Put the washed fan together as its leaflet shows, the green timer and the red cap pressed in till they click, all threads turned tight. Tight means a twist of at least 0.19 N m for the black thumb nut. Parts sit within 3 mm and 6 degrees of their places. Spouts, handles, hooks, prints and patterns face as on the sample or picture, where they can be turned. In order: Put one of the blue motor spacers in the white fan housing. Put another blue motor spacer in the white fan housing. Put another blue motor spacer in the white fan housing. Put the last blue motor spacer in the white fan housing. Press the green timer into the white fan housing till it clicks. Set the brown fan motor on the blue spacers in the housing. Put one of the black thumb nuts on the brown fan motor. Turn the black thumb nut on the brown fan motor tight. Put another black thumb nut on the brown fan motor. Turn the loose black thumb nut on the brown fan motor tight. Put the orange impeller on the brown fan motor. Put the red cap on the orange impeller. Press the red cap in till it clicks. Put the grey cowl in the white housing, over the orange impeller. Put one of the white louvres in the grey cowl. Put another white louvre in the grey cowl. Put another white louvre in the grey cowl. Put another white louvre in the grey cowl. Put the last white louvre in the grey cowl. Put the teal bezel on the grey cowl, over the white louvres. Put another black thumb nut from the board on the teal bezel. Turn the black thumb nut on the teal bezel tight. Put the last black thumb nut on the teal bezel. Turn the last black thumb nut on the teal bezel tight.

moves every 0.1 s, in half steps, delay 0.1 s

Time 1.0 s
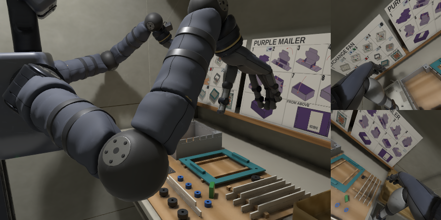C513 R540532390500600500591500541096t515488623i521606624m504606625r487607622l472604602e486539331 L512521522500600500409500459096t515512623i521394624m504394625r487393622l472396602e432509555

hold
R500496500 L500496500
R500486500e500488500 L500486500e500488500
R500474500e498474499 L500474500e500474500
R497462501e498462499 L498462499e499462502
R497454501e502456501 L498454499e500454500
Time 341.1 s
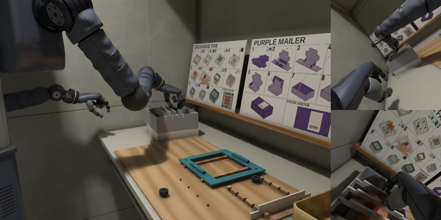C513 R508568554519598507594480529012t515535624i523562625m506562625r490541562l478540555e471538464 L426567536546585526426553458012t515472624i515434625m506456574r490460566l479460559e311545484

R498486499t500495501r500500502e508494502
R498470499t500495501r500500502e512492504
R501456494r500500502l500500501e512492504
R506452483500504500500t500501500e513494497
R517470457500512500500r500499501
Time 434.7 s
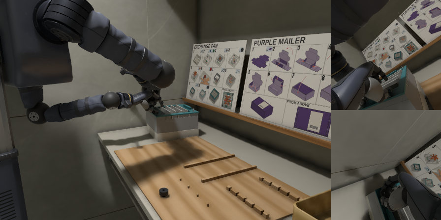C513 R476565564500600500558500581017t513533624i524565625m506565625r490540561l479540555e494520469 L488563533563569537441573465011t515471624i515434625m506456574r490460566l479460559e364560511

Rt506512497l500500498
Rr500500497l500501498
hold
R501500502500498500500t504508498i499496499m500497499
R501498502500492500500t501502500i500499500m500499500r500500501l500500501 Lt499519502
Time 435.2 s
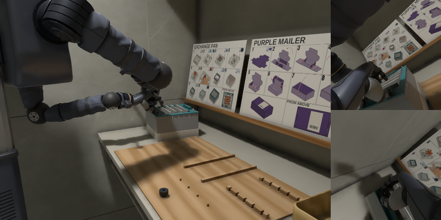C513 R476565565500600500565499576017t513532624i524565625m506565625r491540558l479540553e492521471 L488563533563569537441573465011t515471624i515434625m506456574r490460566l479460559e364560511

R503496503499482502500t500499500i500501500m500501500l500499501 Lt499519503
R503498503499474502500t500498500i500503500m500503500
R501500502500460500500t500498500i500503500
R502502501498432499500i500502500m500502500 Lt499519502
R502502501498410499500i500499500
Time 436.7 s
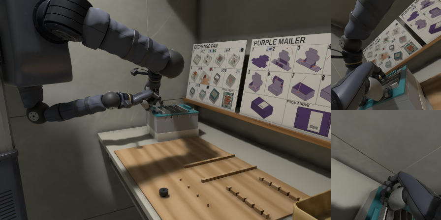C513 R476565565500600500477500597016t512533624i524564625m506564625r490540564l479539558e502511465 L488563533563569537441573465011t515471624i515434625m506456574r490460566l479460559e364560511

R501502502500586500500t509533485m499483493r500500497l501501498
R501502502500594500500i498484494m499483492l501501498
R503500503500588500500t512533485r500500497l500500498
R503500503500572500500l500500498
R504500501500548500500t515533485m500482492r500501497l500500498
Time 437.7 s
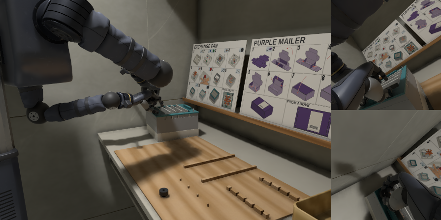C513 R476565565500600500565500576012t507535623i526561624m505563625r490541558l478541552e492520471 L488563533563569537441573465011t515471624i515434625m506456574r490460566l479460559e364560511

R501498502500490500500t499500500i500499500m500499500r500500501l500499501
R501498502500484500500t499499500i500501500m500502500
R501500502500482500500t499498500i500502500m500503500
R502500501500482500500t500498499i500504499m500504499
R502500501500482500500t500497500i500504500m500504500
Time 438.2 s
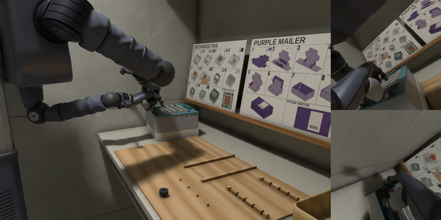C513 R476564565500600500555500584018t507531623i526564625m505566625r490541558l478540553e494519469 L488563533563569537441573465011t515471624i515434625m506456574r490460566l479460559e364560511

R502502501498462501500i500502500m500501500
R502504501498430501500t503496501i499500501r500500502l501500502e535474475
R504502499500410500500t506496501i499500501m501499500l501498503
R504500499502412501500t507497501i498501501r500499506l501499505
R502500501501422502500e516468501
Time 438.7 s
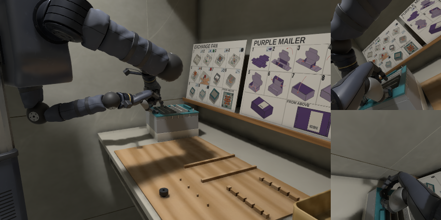C513 R476564565501600500501500600025t511527624i525566625m506567625r490541560l479539555e500514465 L488563533563569537441573465011t515471624i515434625m506456574r490460566l479460559e364560511

R501502502499428502500t503505500i499495500m500496500r500500505l500500504
R503502503500434500500r500500503
R501502502500452500500t501505500i500494500m500496500
R502502501500496500500t501499500i499500500m500496500
R500502500500536500500t501507498i499495498m500497499
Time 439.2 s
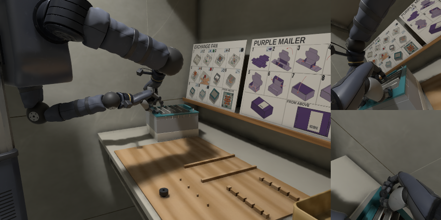C513 R476564565500600500449500586019t515529625i524564626m506564625r490540566l479539560e501509468 L488563533563569537441573465011t515471624i515434625m506456574r490460566l479460559e364560511

R501502498500560500500t502521493i498489496m500492496r500500497l501501498
R502502499500572500500t504532487i498484494m499487493e503514484
R502502501500576500500t505534485i497482494m499483492l501500497
R504502501500586500500t507529488i497485495r500500497l501500497
R504502501500594500500t510531486i497485494m499481491
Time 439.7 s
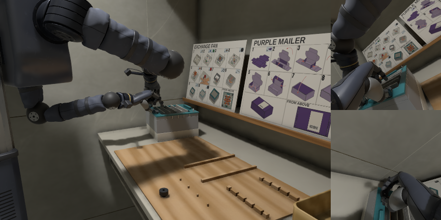C513 R476565565500600499508501600014t509533623i524561625m506565625r490540563l479539557e502512465 L488563533563569537441573465011t515471624i515434625m506456574r490460566l479460559e364560511

R506502502500586500500t513531486r500500497l500500498
R508500502500570500500t516530486m499480490r500500497l500500498
R508500500501546498500t518530486i496488495l500500498
R509500498499522498500t520530486r500501497l500501498
Re501492504
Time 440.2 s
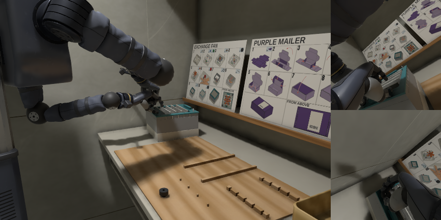C513 R475565565500600501564499577011t504535622i525558624m507565625r491540559l479539554e493519471 L488563534563569536441573465011t516471624i515434625m506456574r490460566l479460559e364560511

Rt522530486m498479490l500501498 Lt497520501
Ri496488495r499501498 Lt496520501
Rt520530486m499480491r499501499
R509500498500498500500t510515496i498494498m501490497
R509498498500490500500t499500500i500499500m501500500r501499501l500500501 Lt496520502
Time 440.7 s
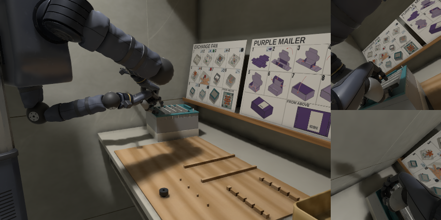C513 R475565565500600501564499577012t506534622i525558624m506565625r490541557l479541551e493518472 L488563533563569536441573465011t515471623i515434625m506456574r490460566l479460559e364560511

R509498498498484499500t499499500i500501500m500502500
R509500498498482499500t499498499i500502499m500503499
R509500498499482502500t500497499i500504499m500504499
R508500500500482500500t503494500i499505500m500504500r500500502l500500502 Lt497520502
R506500500498462499500t506494502i499506501m500502501r499500504
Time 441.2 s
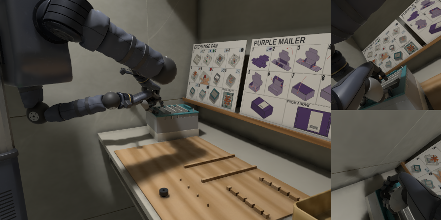C513 R476564565500600501552499586020t505531622i526563624m506569625r491540558l478541552e496517469 L489563533563569536441573465011t515471624i515434625m506456574r490460566l479460559e364560511

R502502501498428501500t507496502i498505501m500498501r499499504l501499505e535472475
R502502501499410502500t506498502i498504501m500497500r499501504e540454479
R504498501501414502500t504500501i499501501r500500504l500499504
R501498502501422502500t503500500i500499500l500499502 Lt498520502
R501500504502426501500t502506500i500495500m500495500r500500503l500499502
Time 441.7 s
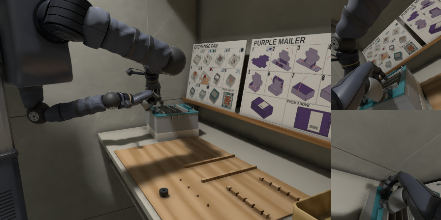C513 R477564564500600499487501599028t514525625i524569626m506568625r490540564l479539558e503509465 L489563533563569537441573465011t514471624i515434625m506456574r490460566l479460559e364560511

R501502502500434500500i500493500 Lt499520502
R501500502500452500500i500494500m500495500l500500501
R501502502500496500500t500504500i500499500m500501500
R500502500500538500500t500508498i499494498m500496498 Lt498519502
R501502498502562501500t502522492i498488496m500490496r500500497l501501498e503524476
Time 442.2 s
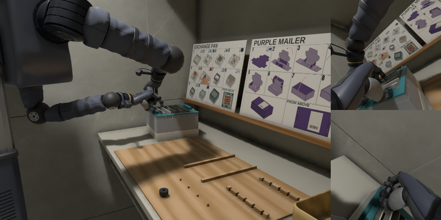C513 R476565565501600499456501590019t515530625i524565626m506564625r490540566l478539560e502508468 L488563533563569536441573465011t515471624i515434625m506456574r490460566l479460559e364560511

R502502501502574501500t505531486i497482494m499484493e493538481
R501502502500582500500t506526490i498485495m499486494r500500497l501500497
R501502502500590500500t509528488i497484494m499484493r500500497l501500497
R503500503500596500500t513531485i497484493m499482491r500500497
R506500502500586500500t517533484m499480490r500500497l500500498
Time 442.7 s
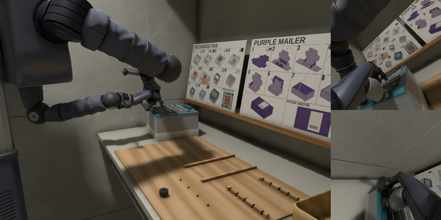C513 R476565565500600500529500596013t505534623i525560625m506565625r490540562l479539556e500515465 L488563533563569537441573465011t515471624i515434625m506456574r490460566l479460559e364560511

R502500501500566500500t519532484i496484493m499482491r500500497l500500498
R504498501501540498500t522530486l500500498
Rt517531486i495484494m499481492r500501497l500501498
R504498499498504499500
hold
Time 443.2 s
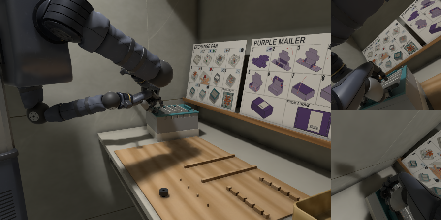C513 R476565565500600501564499577007t500538620i525558624m506563625r490541558l479540553e492520471 L488563533563569536441573465011t516471624i515434625m506456574r490460566l479460559e364560511

Rt519530487i495483494m499480492l500500499
R505498497498494499500t518524491i496488495m499484493r499500500l501500500
R505496497498484499500t516506500i498499499m499495498r500499504l501499503
R504496499498480499500t512490503i499508500m499504499r500499508l500499503
R504498499500478500500t512487504i499510501m500506500l500499506
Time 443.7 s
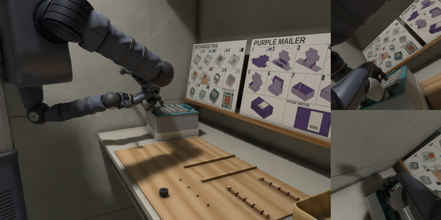C513 R476565565500600500558500581009t501537621i526560625m506564626r490540559l479540554e493519470 L488563533563569536441573465011t515471624i515434625m506456574r490460566l479460559e364560511

R502498499499472502500t515486503i499509500m500506500e521484487
R498500501499462502500t513490501i498506500
R501502502500466500500t505497500i499502500m500501500r500500501l500500502
R501502502500474500500t500501500i499499500
R502500501500486500500
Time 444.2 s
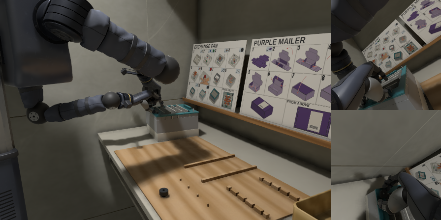C513 R476564565500600500534500594032t518522624i524570625m506570625r490540566l479539559e498516466 L488563533563569536441573465011t515471624i515434625m506456574r490460566l479460559e364560511

Rt498502500i500499500
hold
R499502502499500502500
hold
hold
R502484501
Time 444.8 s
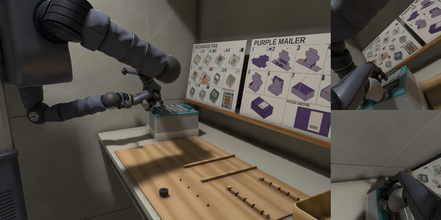C513 R476564565500600500530500595029t515525624i524569625m506569625r490540566l478539560e499516466 L488563533563569537441573465011t515471624i515434625m506456574r490460566l479460559e364560511

R502462501
R503428503 Lt499519502
R504404499t500499500i500501500m500501500
R510400486500504500500e523452501
R520412468498508499500e530454484
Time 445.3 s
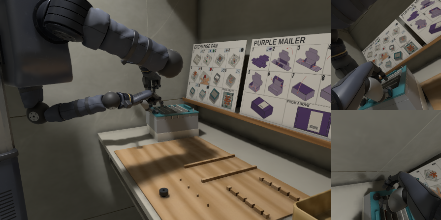C513 R476549565500600500530500595029t515525624i524569625m506569625r490540566l478539560e501510467 L488563533563569537441573465011t515471624i515434625m506456574r490460566l479460559e364560511

R539444439498516499500i500501500
R556478412500522500500
R564500398499526502500 Lt498518502
R568508391499528502500
R568512391498528499500e528496392
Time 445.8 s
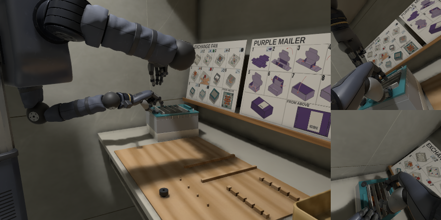C513 R487536546500600501545499589031t515524624i524570625m506570625r490540566l478539560e511505452 L488563533563569537441573465011t515471624i515434625m506456574r490460566l479460559e364560511

R566512390498528499500
R566512390498528501500
R569512389498528501500
R569510389500528500500
R568510391500528500500
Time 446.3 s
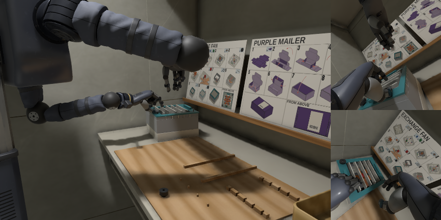C513 R506539515500600500568500574031t515524624i524571625m506570625r490540566l478539560e515503421 L488563533563569536441573465011t515471624i515434625m506456574r490460566l479460559e364560511

R568510393498528501500e485458389
R566510392498528501500
R566510390500528500500
R564510390500528500500
R557508386498528499500
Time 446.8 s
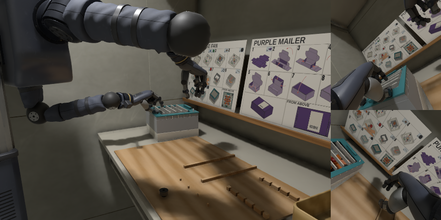C513 R524541484500600501585500553031t515524624i524571625m506570625r490540566l478539560e510492390 L488563533563569536441573465011t515471624i515434625m506456574r490460566l479460559e364560511

R544510382498528499500
R526510378500528500500
R510510376500528500500
R494510375498528499500e427418436
R479510377498528501500e422424447
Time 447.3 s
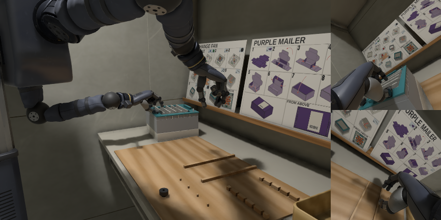C513 R534544450500600501596499528031t515524624i524571625m506570625r490540566l478539560e494471367 L488563533563569537441573465011t515471624i515434625m506456574r490460566l479460559e364560511

R465510379499526502500e415426456
R454510382500524500500
R451510385500522500500
R447516390498522501500
R440534409498520501500
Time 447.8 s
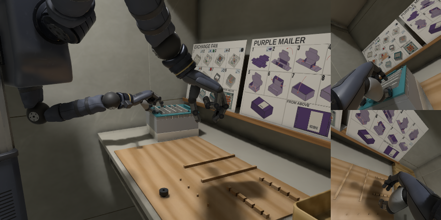C513 R523546417501600501600499504031t515524624i524571625m506570625r490540566l478539560e470451356 L488563533563569537441573465010t515471624i515434625m506456574r490460566l479460559e364560511

R433556432499518502500
R430580470499512502500
R429596506
R433602530498502499500
R439598536e622586539
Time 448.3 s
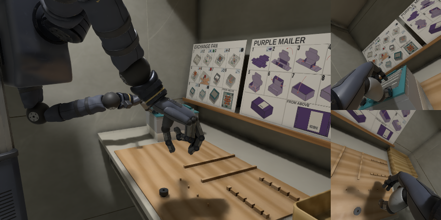C513 R504563403500600500600500491031t515524624i524571625m506570625r490540566l478539560e464458351 L488563533563569537441573465010t515471624i515434625m506456574r490460566l479460559e364560511

R458590529e637572566
R474580517e613564569
R487562509499500502500e569550554
R497540503e540534533
R500520500e518516516
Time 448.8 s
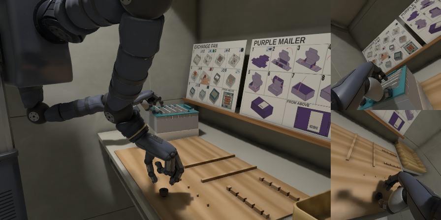C513 R494586409501600500600499491031t515524624i524571625m506570625r490540566l478539560e493477365 L488563533563569537441573465011t515471624i515434625m506456574r490460566l479460559e364560511

R501506502
Lt498519502
hold
hold
R502508501t500505500i500495500m500495500
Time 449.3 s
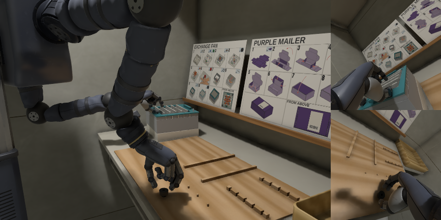C513 R494589409500600500600500491031t515524624i524571625m506570625r490540566l478539560e495480367 L488563533563569537441573465010t515471624i515434625m506456574r490460566l479460559e364560511

R502518501
R501522502i500495500m500495500
R501520502t500504500i500495500m500495500
R499512502t500504500i500495500m500495500
R500504500501500502500t500499500i500495500m500495500
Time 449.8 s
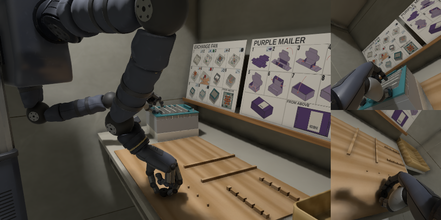C513 R494593409500600500600500491020t515529624i524564626m506564625r490540566l478539560e497483370 L488563533563569537441573465011t515471624i515434625m506456574r490460566l479460559e364560511

Rt500503499i500499499m500499499
R502502501500500500500t500508498i499497499m500498499r500501498l500500498
Rt501515496i499496498m500497498r500500497l501500497
Rm500495498
Ri499493498r500500497l501501497
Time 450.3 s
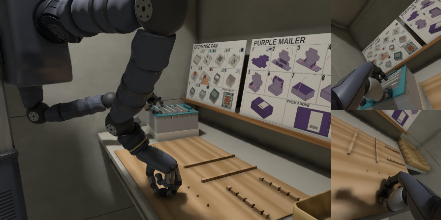C513 R494593409500600501600500491017t515530624i524563625m506563625r490540564l479539558e497483370 L488563533563569537441573465011t515471624i515434625m506456574r490460566l479460559e364560511

Rm500494498r500500497
R501498502l501500498
R501484502r500500497l500500498
R501468502
R503458511500496500500r500500497l500500498e481466480 Le498502499
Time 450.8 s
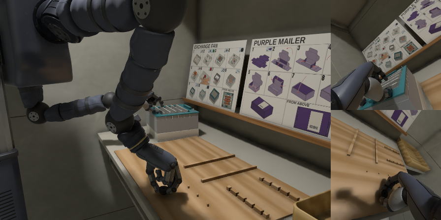C513 R494591409500600500600500491017t515530624i524563625m507562625r491540560l479540554e497482369 L488563533563569537441573465011t515471624i515434625m506456574r490460566l479460559e364560511

R507456525500490500500 Lt499520502
R514464550500478500500r499501498l500501498
R524474580500464500500
R529476605500454500500
R531474618500450500500r500501499l500501499 Lt498520502
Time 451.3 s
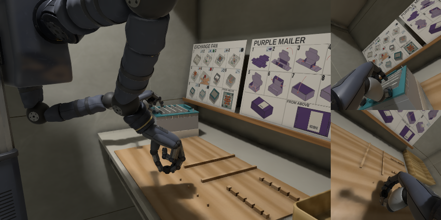C513 R498581422499600500599501512017t515530624i524563625m507562625r490541557l478541552e493476366 L488563533563569537441573465011t515471624i515434625m506456574r490460566l479460559e364560511

R533472621500448500500
R533470621500448500500
R533470621500446500500t502512497r500502499
R535472621500446500500
R535472621502448501500
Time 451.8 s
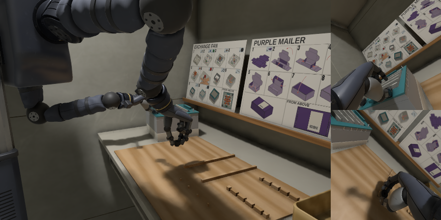C513 R506573455499600499581501558017t516530624i524563625m507562625r490542556l478542551e499482372 L488563533563569537441573465011t515471624i515434625m506456574r490460566l479460559e364560511

R533472621502448501500
R533472621501446498500e541520566
R533472621501446498500e543510578
R533472621500448500500e541510585
R531474620500448500500e538504595
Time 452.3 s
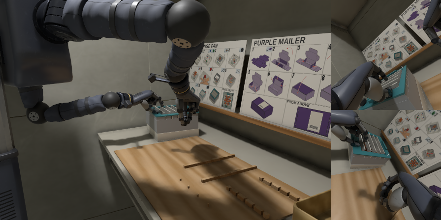C513 R515565489500600500543501590017t516530624i524563625m506562625r490543556l478542551e510488389 L488563533563569537441573465011t515471624i515434625m506456574r490460566l479460559e364560511

R531472620500446500500
R533472621500446500500
R533472621500448500500
R534472617500448500500
R528476602500454500500
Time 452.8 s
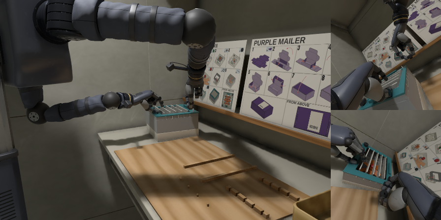C513 R524557522500600499494501600017t516530624i524563625m506562625r490543556l478542551e519488419 L488563533563569537441573465011t515471624i515434625m506456574r490460566l479460559e364560511

R521484584502462501500
R515502555502476499500 Lt498520502
R510518528501488498500
R507528511501494498500
R505532504
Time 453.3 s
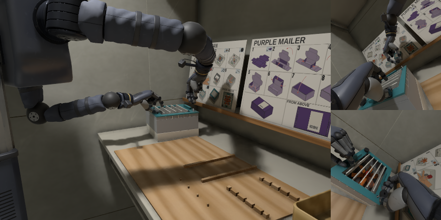C513 R528556539500600499469501595017t516530624i524563625m506562625r490543556l478542551e516493442 L488563533563569537441573465011t515471624i515434625m506456574r490460566l479460559e364560511

R504522501
R502508501 Lt498521502
hold
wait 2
R501506502
R501512504502500501500
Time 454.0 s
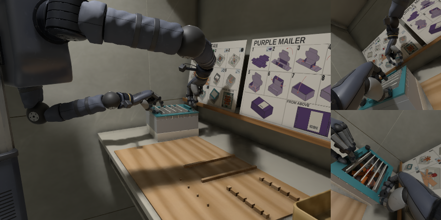C513 R528560539500600500469500595017t516530624i524563625m506562625r490543556l478542551e516496443 L488563533563569537441573465011t515471625i515434625m506456574r490460566l479460559e364560511

R501516504t500512496
R501516502
R502516501
R502514501 Lt499521501
hold
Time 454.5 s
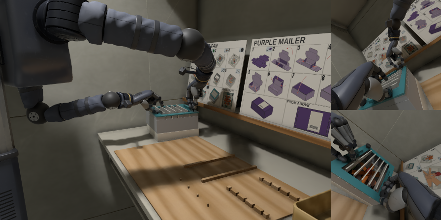C513 R528563539500600501469499595017t515530624i524563625m507562625r490543556l478542551e515498444 L488563533563569537441573465011t515471625i515434625m506456574r490460566l479460559e364560511

R501504502
Lt498521501
hold
R502502501500504500500
R502502501500520500500
R502504501500538500500e510476482
